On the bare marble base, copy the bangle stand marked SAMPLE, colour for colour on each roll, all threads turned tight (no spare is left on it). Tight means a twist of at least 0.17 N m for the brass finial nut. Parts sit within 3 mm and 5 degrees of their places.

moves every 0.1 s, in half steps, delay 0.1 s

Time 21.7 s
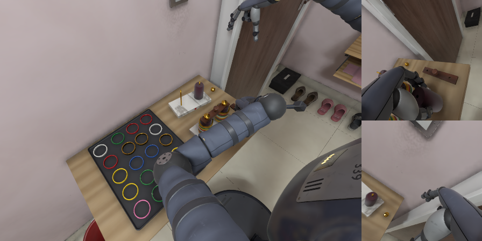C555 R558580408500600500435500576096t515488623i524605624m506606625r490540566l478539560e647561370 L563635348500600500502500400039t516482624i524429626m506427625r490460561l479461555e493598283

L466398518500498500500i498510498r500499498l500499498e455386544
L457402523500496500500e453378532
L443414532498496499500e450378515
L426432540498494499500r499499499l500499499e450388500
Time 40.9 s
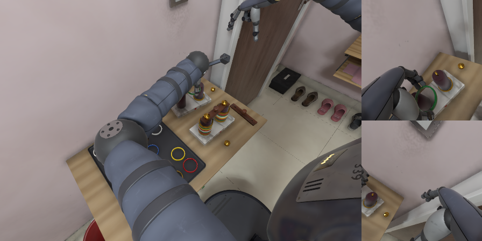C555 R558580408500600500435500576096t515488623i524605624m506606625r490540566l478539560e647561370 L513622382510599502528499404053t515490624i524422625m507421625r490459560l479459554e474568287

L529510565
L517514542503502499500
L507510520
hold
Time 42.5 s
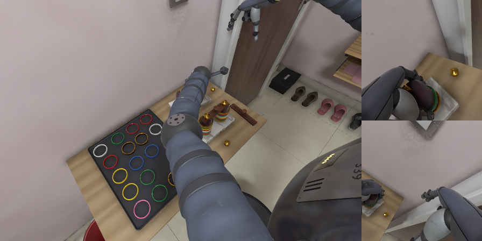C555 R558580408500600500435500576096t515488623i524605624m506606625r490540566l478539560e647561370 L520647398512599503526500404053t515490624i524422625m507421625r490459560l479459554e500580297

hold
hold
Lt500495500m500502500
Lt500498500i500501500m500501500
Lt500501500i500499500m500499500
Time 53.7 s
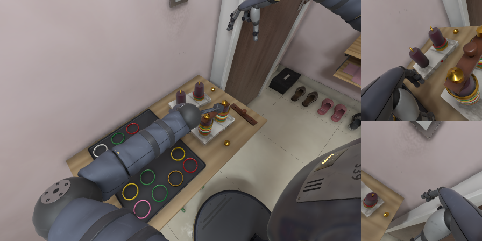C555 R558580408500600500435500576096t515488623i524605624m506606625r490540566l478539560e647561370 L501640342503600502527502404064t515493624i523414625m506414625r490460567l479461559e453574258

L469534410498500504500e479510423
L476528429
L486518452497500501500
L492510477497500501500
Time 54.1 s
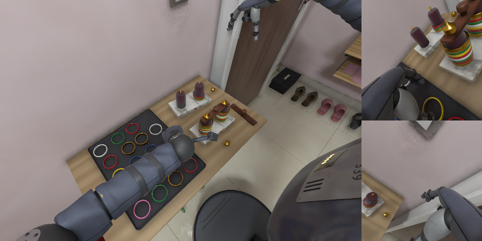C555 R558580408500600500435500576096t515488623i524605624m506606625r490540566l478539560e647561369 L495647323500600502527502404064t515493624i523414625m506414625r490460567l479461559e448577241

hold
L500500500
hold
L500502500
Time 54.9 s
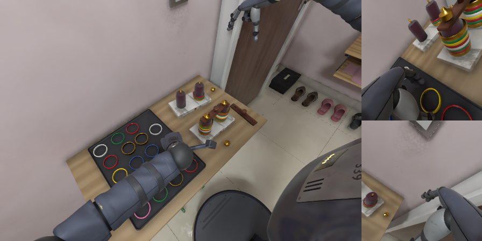C555 R558580408500600500435500576096t515488623i524605624m506606625r490540566l478539560e647561369 L494651320500600501527501404064t515493624i523414625m506414625r490460567l479461559e448578239

L500528500
L501520498
L500510500
Le500498504
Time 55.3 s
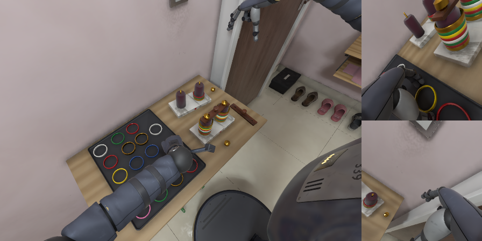C555 R558580408500600500435500576096t515488623i524605624m506606625r490540566l478539560e647561370 L494657320500600501527501404064t515493624i523414625m506414625r490460567l479461559e449582239

hold
hold
Lt500495500i500504500m500504500
Lt500488500i500512500m500512500
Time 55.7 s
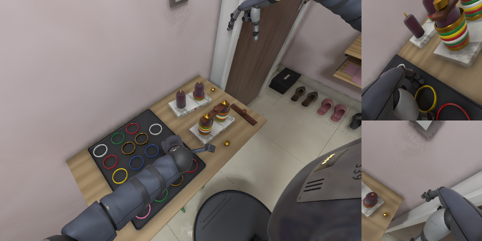C555 R558580408500600500435500576096t515488623i524605624m506606625r490540566l478539560e647561370 L494657320500600501527501404064t515493624i523414625m506414625r490460567l479461559e449581239

Li500512500
Lt501488500i500512500m500512500
Lt501498500i500500499m500499500
Lt501494500i500501500m500500499r500500497l500500498
L501498498500500500500
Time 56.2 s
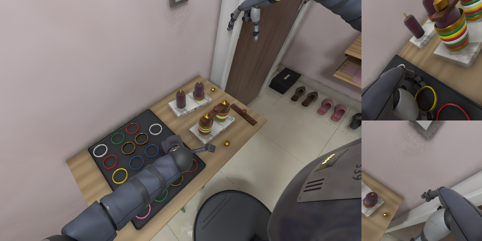C555 R558580408500600500435500576096t515488623i524605624m506606625r490540566l478539560e647561370 L494657320500600501527501404052t514490625i524423626m506422626r490460567l479461559e449581239

L502480501t501493500i500503500m500502499r500500497l501500497
L502458510m500503499r500500497
L510446533i499504499r500500497l501499498
L520448559501500498500e506476557
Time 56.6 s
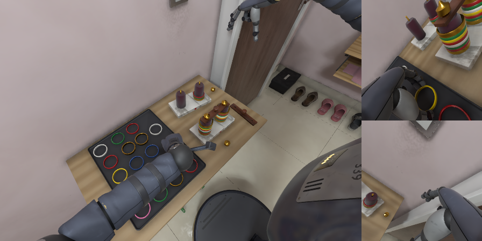C555 R558580408500600500435500576096t515488623i524605624m506606625r490540566l478539560e647561370 L494652321500600501527501404053t515489625i524421626m506420625r490460563l479461556e449580239

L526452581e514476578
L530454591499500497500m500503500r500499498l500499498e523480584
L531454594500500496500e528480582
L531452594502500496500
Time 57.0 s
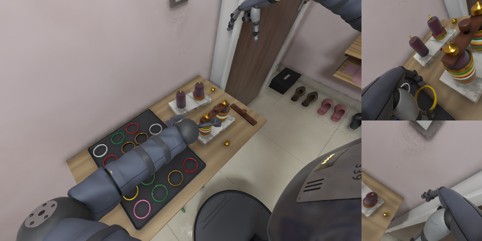C555 R558581408500600500435500576096t515488623i524605624m506606625r490540566l478539560e647561370 L500642337501600501527501404053t515489625i523422625m506421625r490460561l479460555e452575255

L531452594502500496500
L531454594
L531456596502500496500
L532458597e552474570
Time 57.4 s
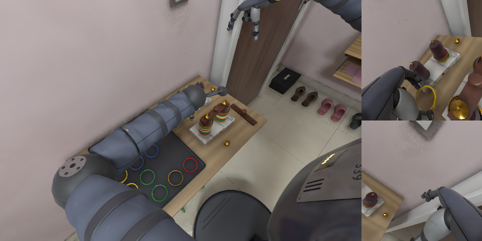C555 R558580408500600500435500576096t515488623i524605624m506606625r490540566l478539560e647561370 L506633355504600501527500404053t515489625i523422625m506421625r490459560l479459553e460571272

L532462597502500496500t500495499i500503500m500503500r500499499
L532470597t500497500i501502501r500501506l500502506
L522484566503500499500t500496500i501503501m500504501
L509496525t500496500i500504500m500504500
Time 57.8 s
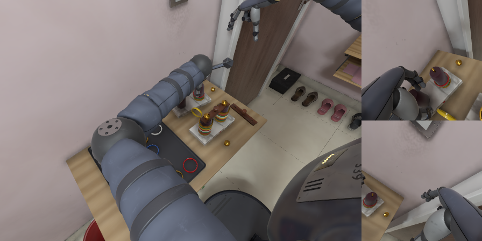C555 R558580408500600500435500576096t515488623i524605624m506606625r490540566l478539560e647561370 L513624377506600501527499404041t515482624i523426625m506425625r490459559l479459554e474566287

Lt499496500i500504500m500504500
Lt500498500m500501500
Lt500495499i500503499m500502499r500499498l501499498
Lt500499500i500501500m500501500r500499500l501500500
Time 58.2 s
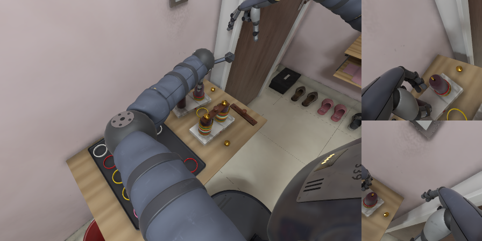C555 R558580408500600500435500576096t515488623i524605624m506606625r490540566l478539560e647561370 L515623383507600502527500404032t515477624i524430626m506429625r490460566l478461559e476566289

Lt500495499i500503499m500503499r500499499l501500499
L500500500500502500500t500503501i500498501m500499501r500500502l500500501
L502500496500510500500t500507501i500494501m501494501l500500501
L505500493501518503500t500514501i500486501m501487501
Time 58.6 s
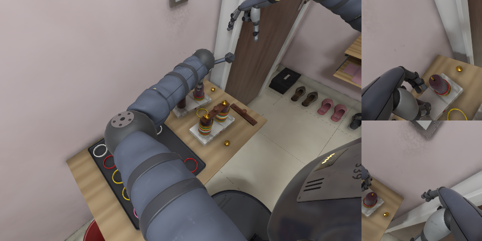C555 R558580408500600500435500576096t515488623i524605624m506606625r490540566l478539560e647561370 L515623383506600502526500404027t515474624i524433625m506431625r490459565l479461559e476567289

L508500491501526503500t500516500i500484500m500485500
L510504487501532503500
L512508488501536503500
L510512487501536503500m500498500
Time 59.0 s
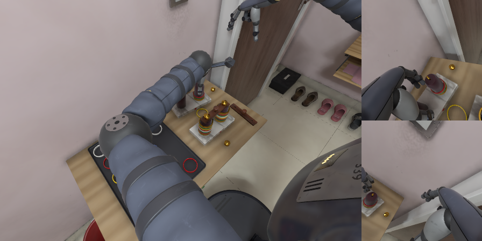C555 R558580408500600500435500576096t515488623i524605624m506606625r490540566l478539560e647561370 L517623381505600502508501400059t515490625i524416626m506416626r490460566l479461560e474567287

L510514487502536501500
L512520488500536500500
L510526487499536502500e499508497
L510532487501536503500e500510496
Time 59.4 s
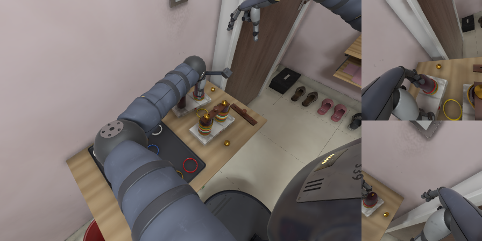C555 R558580408500600500435500576096t515488623i524605624m506606625r490540566l478539560e647561370 L519627378504600501480502402064t515493624i524414626m506414626r490460566l479461560e472569285

L512540488501536503500e504520495
L512550488501536503500e510528498
L512562488501536503500
L510568487501534503500
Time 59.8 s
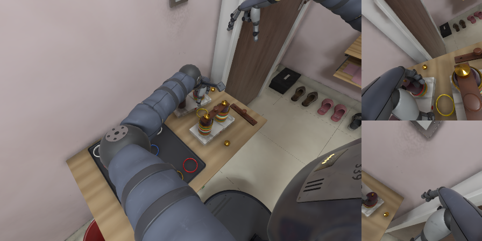C555 R558580408500600500435500576096t515488623i524605624m506606625r490540566l478539560e647561370 L522636376502600501454502411064t515493624i524414626m506414626r490460566l479461560e473573285

L508560491501526503500
L505544493502516501500
L502524496500508500500
hold
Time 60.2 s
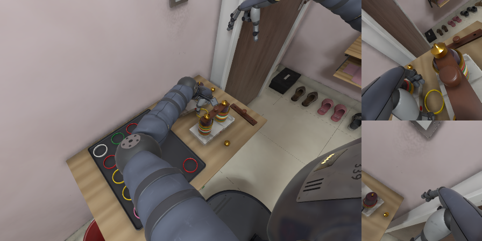C555 R558580408500600500435500576096t515488623i524605624m506606625r490540566l478539560e647561370 L524648374501600501437501422064t515493624i524414626m506414626r490460566l479461560e477581284

hold
L501500498
L501510498
L503522499
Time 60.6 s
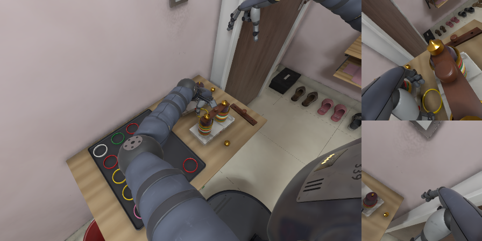C555 R558580408500600500435500576096t515488623i524605624m506606625r490540566l478539560e647561370 L524650373501600501436501423064t515493624i524414626m506414626r490460566l479461560e478582285

L503530499
L501532498
L501526498
L500518500
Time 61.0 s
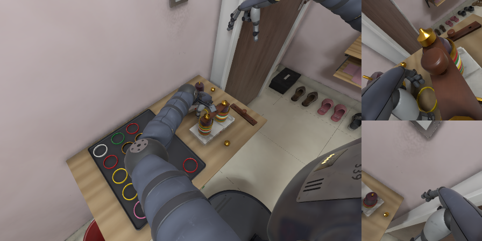C555 R558580408500600500435500576096t515488623i524605624m506606625r490540566l478539560e647561370 L524656373501600501437501423064t515493624i524414626m506414626r490460566l479461560e480585284

L500510500
hold
hold
Lt500492500i500507500m500509500
Lt500488500i500511500m500512500
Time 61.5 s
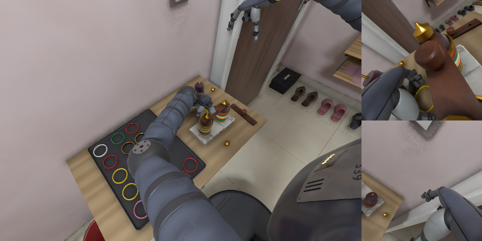C555 R558580408500600500435500576096t515488623i524605624m506606625r490540566l478539560e647561370 L524658373501600501437501423064t515493624i524414626m506414625r490460566l479461560e482586284

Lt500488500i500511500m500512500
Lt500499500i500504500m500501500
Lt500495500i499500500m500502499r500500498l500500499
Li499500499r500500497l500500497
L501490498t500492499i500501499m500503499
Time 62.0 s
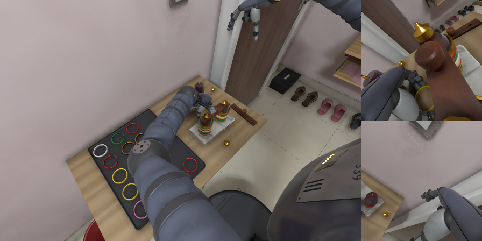C555 R558580408500600500435500576096t515488623i524605624m506606625r490540566l478539560e647561370 L524658373501600501437501423054t515490625i524422626m506421626r490460566l479461560e482586284

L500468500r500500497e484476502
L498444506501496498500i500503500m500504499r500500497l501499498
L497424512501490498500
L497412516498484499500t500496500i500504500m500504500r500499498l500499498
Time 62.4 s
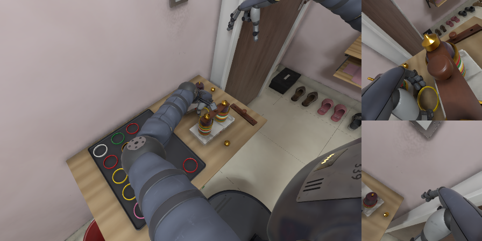C555 R558580408500600500435500576096t515488623i524605624m506606625r490540566l478539560e647561370 L524651374501600501437501422047t515485624i524422625m506423625r490460562l479461556e479582285

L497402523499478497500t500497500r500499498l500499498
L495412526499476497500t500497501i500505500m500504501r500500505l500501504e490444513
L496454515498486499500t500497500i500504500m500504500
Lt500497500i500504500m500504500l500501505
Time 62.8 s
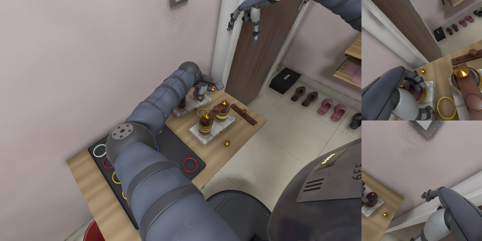C555 R558580408500600500435500576096t515488623i524605624m506606625r490540566l478539560e647561370 L523631378502600501450502413039t515481624i524426625m506427625r490459561l479460555e475571287

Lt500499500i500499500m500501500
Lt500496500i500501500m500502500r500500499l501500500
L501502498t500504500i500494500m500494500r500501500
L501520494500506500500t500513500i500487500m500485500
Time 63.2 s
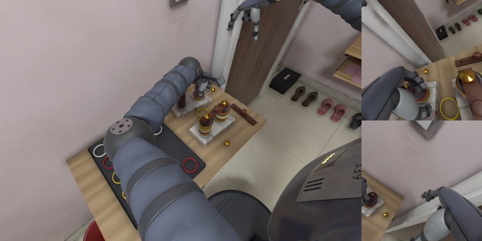C555 R558580408500600500435500576096t515488623i524605624m506606625r490540566l478539560e647561369 L523630379502600500451501413034t515478624i524429625m506430625r490459566l479461560e475570287

L503542488502512501500t500515500i500485500m500484500r500500501
L503564482501518503500i500490500l500500501
L503576477501520503500
L504566480502518501500
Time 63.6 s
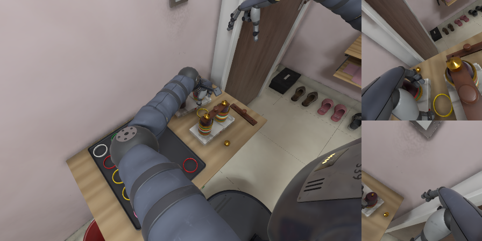C555 R558580408500600500435500576096t515488623i524605624m506606625r490540566l478539560e647561369 L524641376501600500443501418062t515491624i524414625m506414625r490460566l479461560e476575286

L504544486502512501500
L502520494500506500500
L501506498
hold
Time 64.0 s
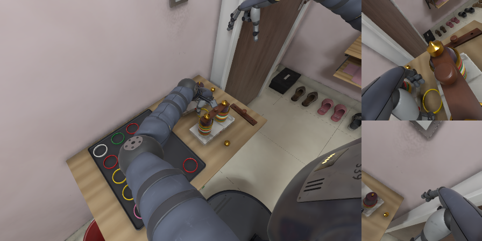C555 R558580408500600500435500576096t515488623i524605624m506606625r490540566l478539560e647561369 L524649373501600501436501423064t515492624i524414625m506414625r490460566l479461560e478582284

hold
L501512498
L501524498
L501530498
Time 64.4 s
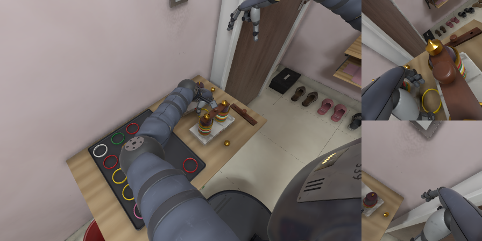C555 R558580408500600500435500576096t515488623i524605624m506606625r490540566l478539560e647561369 L524651373501600501436501423064t515492624i524414625m506414625r490460566l479461560e479582284

L500532500e512510503
L500528500
L500518500
L501510498
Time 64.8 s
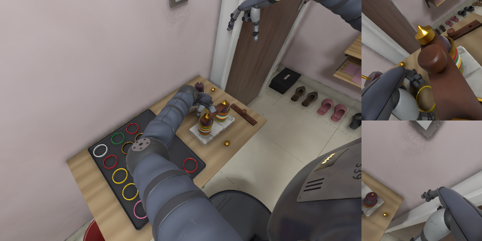C555 R558580408500600500435500576096t515488623i524605624m506606625r490540566l478539560e647561369 L524657373501600501437501423064t515492624i524414625m506414625r490460566l479461560e481585285

hold
hold
Lt500494500i500504500m500504500
Lt500486500i500512500m500512500
Li500512500m500512500
